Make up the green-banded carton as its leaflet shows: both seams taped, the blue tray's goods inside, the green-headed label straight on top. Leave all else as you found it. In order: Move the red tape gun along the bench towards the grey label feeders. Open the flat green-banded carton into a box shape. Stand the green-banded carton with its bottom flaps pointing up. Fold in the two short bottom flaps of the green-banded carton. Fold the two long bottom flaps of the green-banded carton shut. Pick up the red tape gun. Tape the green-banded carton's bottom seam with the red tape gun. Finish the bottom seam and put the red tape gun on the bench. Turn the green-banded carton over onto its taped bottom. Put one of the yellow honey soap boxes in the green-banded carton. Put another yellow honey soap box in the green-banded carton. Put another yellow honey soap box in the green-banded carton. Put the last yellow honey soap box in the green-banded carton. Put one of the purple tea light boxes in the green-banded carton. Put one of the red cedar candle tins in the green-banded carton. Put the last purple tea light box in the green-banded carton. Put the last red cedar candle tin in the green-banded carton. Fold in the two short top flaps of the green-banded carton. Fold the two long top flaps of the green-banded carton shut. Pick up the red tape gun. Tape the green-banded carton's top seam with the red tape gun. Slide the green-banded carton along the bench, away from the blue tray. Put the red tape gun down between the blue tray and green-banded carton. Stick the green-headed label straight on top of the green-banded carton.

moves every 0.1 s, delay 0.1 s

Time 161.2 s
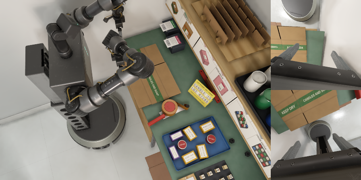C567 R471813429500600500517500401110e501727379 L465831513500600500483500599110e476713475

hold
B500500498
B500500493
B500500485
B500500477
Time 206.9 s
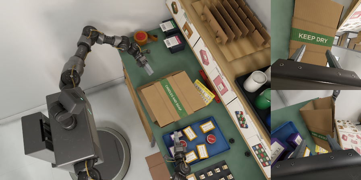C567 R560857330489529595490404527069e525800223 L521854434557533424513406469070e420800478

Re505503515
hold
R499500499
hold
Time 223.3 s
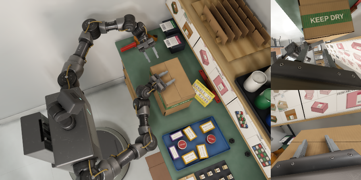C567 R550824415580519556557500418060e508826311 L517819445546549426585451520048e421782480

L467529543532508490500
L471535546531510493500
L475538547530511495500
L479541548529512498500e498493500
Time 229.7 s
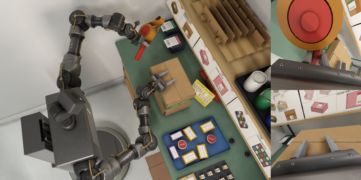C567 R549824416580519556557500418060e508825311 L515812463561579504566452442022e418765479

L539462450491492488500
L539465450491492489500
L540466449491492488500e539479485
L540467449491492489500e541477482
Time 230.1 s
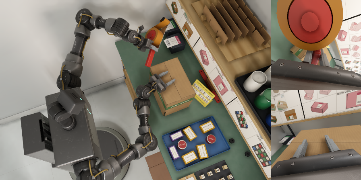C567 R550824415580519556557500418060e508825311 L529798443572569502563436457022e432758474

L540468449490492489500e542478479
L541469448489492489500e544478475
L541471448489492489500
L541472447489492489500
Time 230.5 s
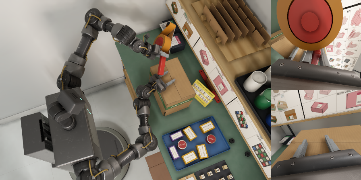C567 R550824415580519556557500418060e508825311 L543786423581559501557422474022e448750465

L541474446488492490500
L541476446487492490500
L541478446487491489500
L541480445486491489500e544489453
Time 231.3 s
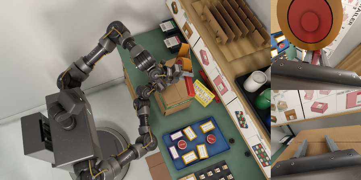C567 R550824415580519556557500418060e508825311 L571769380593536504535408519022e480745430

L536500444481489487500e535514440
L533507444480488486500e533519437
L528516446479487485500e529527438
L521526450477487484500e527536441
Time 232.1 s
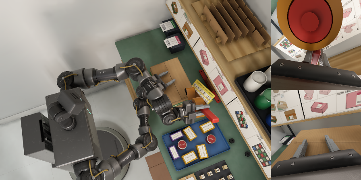C567 R550824415580519556557500418060e508825311 L585786339597506524486435574022e498770388

L486553490484490488500
L491533496491494493500
hold
hold
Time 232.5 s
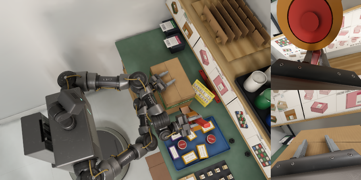C567 R550824415580519556557500418060e508825311 L581799336595500532473449581022e499782383

hold
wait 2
L502500502
L502500503
hold
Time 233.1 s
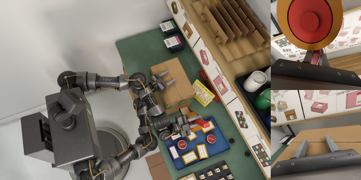C567 R550824415580519556557500418060e508825311 L581799337595500532473449581022e499782383

hold
hold
L499515504
L497527508
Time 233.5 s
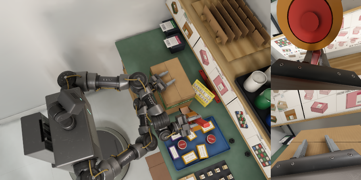C567 R550824415580519556557500418060e508825311 L581802337595500532473449581022e499782384

L495526513
L495513516
L495503518
L495500518
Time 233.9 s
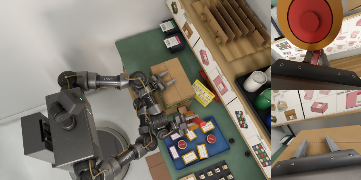C567 R550824415580519556557500418060e508825311 L578807342595500532473449581022e499786389

L496500518
L497501516
L499501513501500500500
L500501508
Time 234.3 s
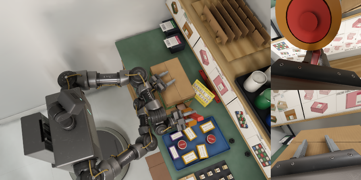C567 R550824415580519556557500418060e508825311 L577807347595500532473450582023e498786395

hold
hold
hold
L502492503
L501483503
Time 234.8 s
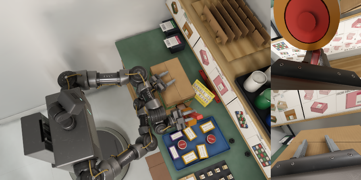C567 R550824415580519556557500418060e508825311 L577806347595500531473450582023e498786396

L501475504
L501475504501500500500
L502474505
L501473505500500500500
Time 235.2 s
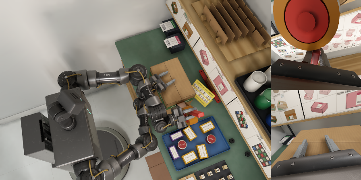C567 R550824415580519556557500418060e508825311 L577797348595500531473450582023e498784398

L500466509495500498500
L498462514490500497500
L495467520487500495500e497501517
L493479525486500494500
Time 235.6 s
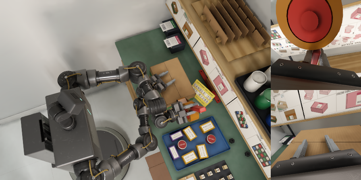C567 R550824415580519556557500418060e508825311 L575784352595501531471461587022e497784402

L492489527486500494500
L492493529485500494500
L492499530485500494500
L491503531485500494500
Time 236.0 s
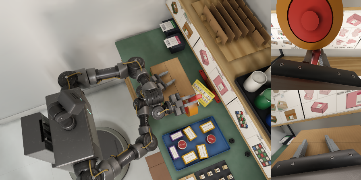C567 R550824415580519556557500418060e508826311 L572780362595500531469481593022e495787413

L492504529488499496500
L493503528490500497500
L493504530492500498500
L492504535493500498500
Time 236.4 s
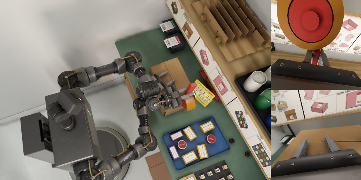C567 R549824415580519556557500418060e508826311 L568779372595500531469494595022e491789423

L490504538494500498500
L490505537494500498500
L495505525
L500506513
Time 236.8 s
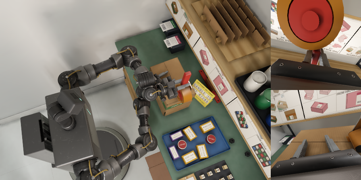C567 R549824415580519556557500418060e508826311 L564778385595500531469501595022e485792435

hold
hold
hold
L505500495502500501500
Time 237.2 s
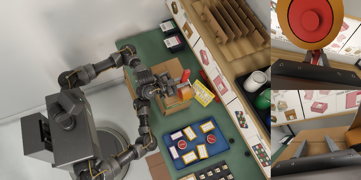C567 R549824415580519556557500418060e508826311 L564778385595500531469501595022e485792435

L509495485505500503500
L518495461511500505500
L526500439516500506500
L530510424519500507500
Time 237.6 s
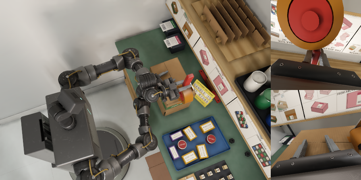C567 R550824416580519556557500418060e508826311 L569777373595500532469487594022e491790423

L530518423520500508500
L526531434520501508500
L520541448520501508500e512488440
L514549465519501508500
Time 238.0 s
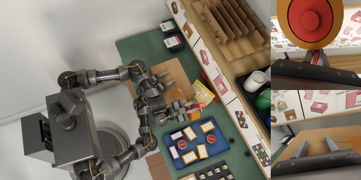C567 R550824415580519556557500418060e508826311 L578789345595499532471457586022e498782398

L509549478517500507500
L505539493513500506500
L501525504508500504500
L499510511504500502500
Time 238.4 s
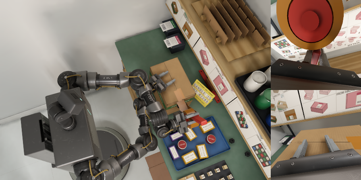C567 R550824415580519556557500418060e508825311 L579802342595500532474443578022e499784389

L497503513
L498495511
L499491511
L500487510
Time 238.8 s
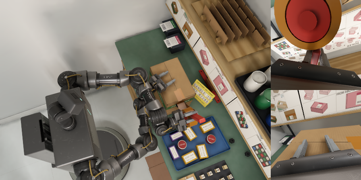C567 R550824415580519556557500418060e508825311 L578801345595500531474444579023e499785393

L500485509
L500485507
L500485506
L501485506
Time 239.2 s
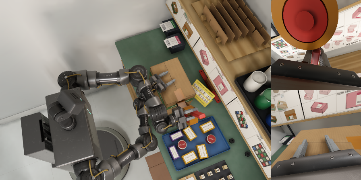C567 R550824415580519556557500418060e508825311 L577795346595500531474444579024e498784396

L501484506
L501478506499500500500
L501472504497500499500
L501477504
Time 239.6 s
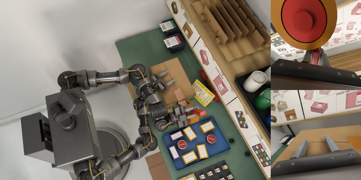C567 R550824415580519556557500418060e508825311 L577788347595500531474446580022e498783397

hold
L502498501500500500500
hold
hold
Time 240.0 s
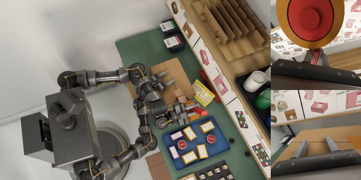C567 R550824415580519556557500418060e508825311 L577785348595500531473447580022e498782397

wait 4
L501502501
hold
hold
hold
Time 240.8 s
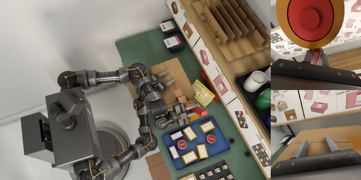C567 R550824415580519556557500418060e508825311 L577785347595500531473447580022e498782397

L498494514493500497500
L493488528486500495500
L488486541481500493500
L486488545480500493500e489515540
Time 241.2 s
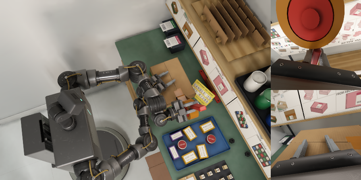C567 R550824415580519556557500418060e508825311 L574781355595500531472460587022e497785406

L485493546480499492500
L486496545480499492500
L486500546481499493500
L486501546482500493500
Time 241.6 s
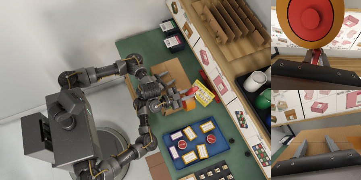C567 R550824415580519556557500418060e508825311 L568779374595500531469490594022e491791422

L487501542487500495500
R503511500498501503500 L490503536491500497500
R505504500498502503500 L495505527495500499500
R503496499498503503500 L497505520496500499500
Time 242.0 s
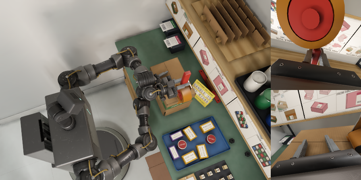C567 R550824415581520555556500417060e508825311 L564778386595500531469502595022e485793434

R486492492 L498505515
R465490484499501501500 L497506513
R455496479501500498500e518469500 L496506514499500500500
R461504480502500496500 L495506517498500500500
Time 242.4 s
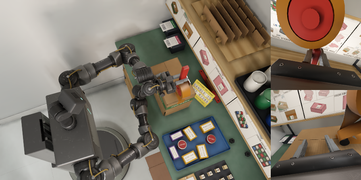C567 R539822411582521554555500417060e511819311 L562778390595499531469503595022e482793439

R478514487 L494506522
R491520495501501499500 L493506526
R498517499 L491506528
L491506529
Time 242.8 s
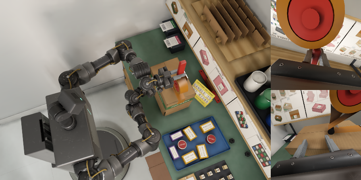C567 R533824407582515555555500417060e513811313 L559777399595500531469505595022e476793447

L492506531
L493506532
L492506533499500500500
L492505534e472467526
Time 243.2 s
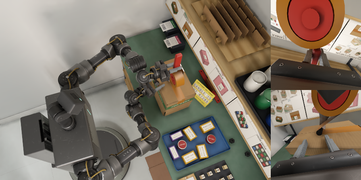C567 R533824407583514554555500416060e513811314 L555777411595499531469506595022e468790456

L491505536498500500500e468454526
L491505537497500500500e463445525
L489505542495499500500e455442523
L487505546494499499500e450456522
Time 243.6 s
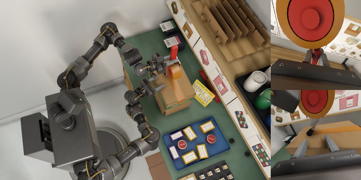C567 R533824407583514554555500416060e513811314 L551777423595499531469510595022e455771466

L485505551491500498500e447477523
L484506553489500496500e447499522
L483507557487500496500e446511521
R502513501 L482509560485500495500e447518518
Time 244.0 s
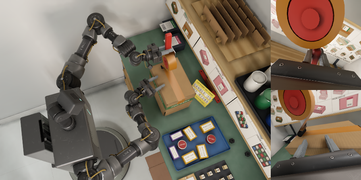C567 R533824407583514554555500416060e513811314 L545777441595500532470526592022e435767475

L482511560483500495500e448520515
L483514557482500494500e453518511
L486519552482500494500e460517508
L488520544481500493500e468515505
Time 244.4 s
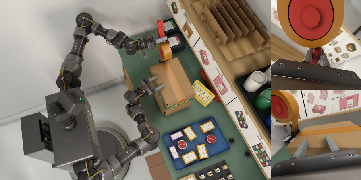C567 R533824408583514554555500416060e513811314 L538782464595500531473550582022e417774480

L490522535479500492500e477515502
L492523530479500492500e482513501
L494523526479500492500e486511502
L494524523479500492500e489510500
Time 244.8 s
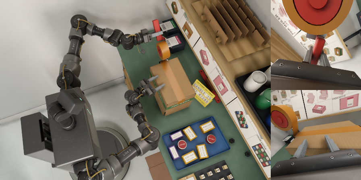C567 R533824408583514554555500416060e513811314 L534789474595500532477569568023e410779481

L494526521478500492500e490511500
L495527520478500492500e493509500
L497528517478500492500
L498527514479500492500
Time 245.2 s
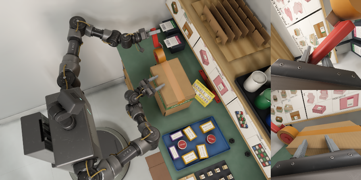C567 R533824408583514554555500416060e513811314 L532799482595500532484586548036e407782481

L500523508482500493500
L502519502485500494500
L505517495489500496500
L506516493
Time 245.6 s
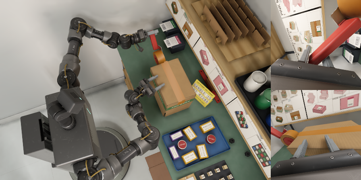C567 R533824408583514554555500416060e513811314 L530806486595499532489594533037e407785481

L506517492
L506518493
L506519493
L506517491498501500500
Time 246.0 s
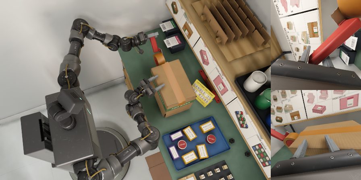C567 R533824408583514554555500416060e513811314 L531812485595500532489594532037e409787481

L508505486504501502500
L510492480510500504500
L512483477515500505500e509492499
L513481476516500506500
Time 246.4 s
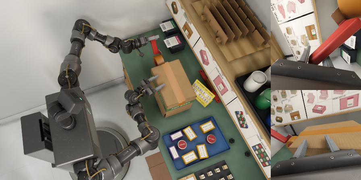C567 R533824408583514554555500416060e513811314 L532811480595500532484587547037e412787481

L513481476516500506500
L512481475516500506500
L512483474516500506500
L513484473517500506500
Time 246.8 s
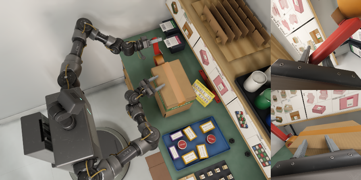C567 R533824408583514554555500416060e513811314 L536804470595501532476568569037e416785480

L514486472516501506500
L514486472515501505500e520493497
L513488472515501505500e521493496
L512490476514501505500
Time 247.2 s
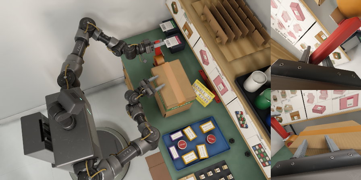C567 R533824408583514554555500416060e513811314 L539800461595500532472551581036e423782479

L504487498509501503500
L495484521
L492487527
hold
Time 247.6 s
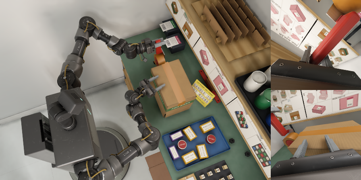C567 R533824408583514554555500416060e513811314 L538794465595500532471543586030e418780480

L502500503
hold
hold
L502505500
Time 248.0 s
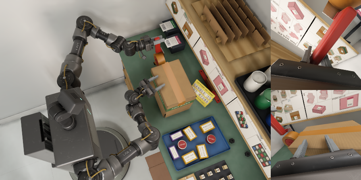C567 R533824408583514554555500416060e513811314 L537794465595500532471542586030e418780480

L502511501
L502520500498500500500
L503526500e507509498
L502529500e509508499
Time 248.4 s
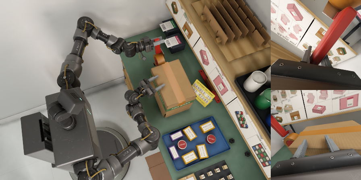C567 R533824408583514554555500416060e513811314 L537801465595500532471542586030e419783480

L502527500e509508499
L502522500e506509499
L503518500
L503514500
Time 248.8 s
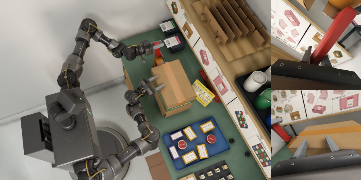C567 R533824408583514554555500416060e513811314 L537808465595500532471543586030e422786479

L502511500
L502507500
hold
hold
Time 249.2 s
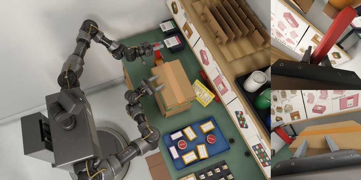C567 R533824408583514554555500416060e513811314 L537810465595500532471542586030e423787479

hold
L501501504497500499500
L499502508495500499500
L496502514492500497500
L495503518490500496500
L494505522490500496500
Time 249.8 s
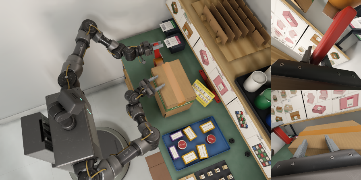C567 R533824408583514554555500416060e513811314 L536811468595500532472548583029e419787480

L494507522491500497500
L494509522494500498500
L494510522496500499500
L495512520
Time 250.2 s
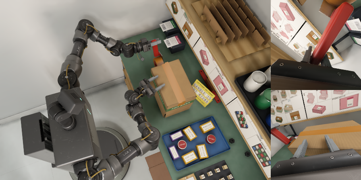C567 R533824408583514554555500416060e513811314 L533813477595500532474557578026e415788480

L495514519e496500501
L497514515500500501500
L498511512
L500508507
